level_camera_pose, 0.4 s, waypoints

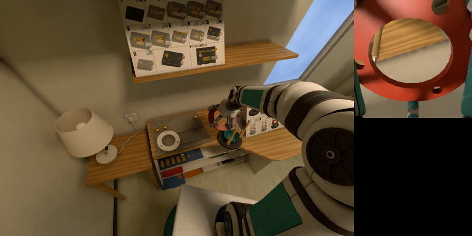R 265 554 504, 4 92 40, -43 -35 83, 154, tips 0 -93 145, 86 -27 146, 48 67 147, -47 65 147, -82 -26 147. Camera 817, 0 75 66, 100 0 0
R566639376504592540457465583154t500500500i500500500m500500500r500500500l500500500

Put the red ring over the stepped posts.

R588637377503599515453488587139t500519506i477505506m485480503r514480503l523506505
